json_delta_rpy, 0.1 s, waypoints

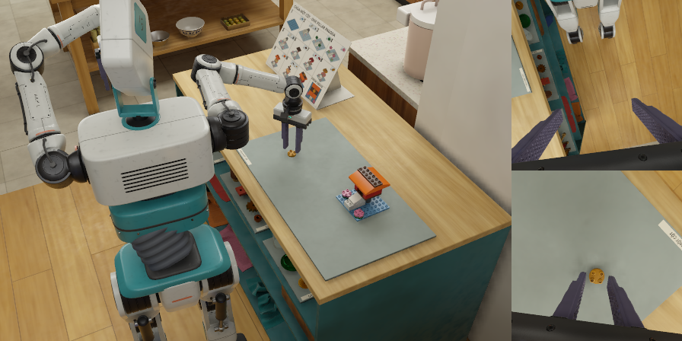R 313 -526 845, 0 0 -100, 76 65 0, 40. L 440 -6 1171, 0 0 -100, 0 100 0, 128. Base. Camera -1179 69 2165, 71 -22 -67, -32 -95 -3

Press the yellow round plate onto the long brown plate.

{"right": {"position": {"x": 0.0, "y": -0.1, "z": -12.2}, "rotation": {"roll": 0.1, "pitch": 0.3, "yaw": -0.3}}, "left": {"position": {"x": 0.1, "y": -0.8, "z": 0.0}}, "base": {"forward": 0.3, "left": 0.1, "turn_left": 0.0}}
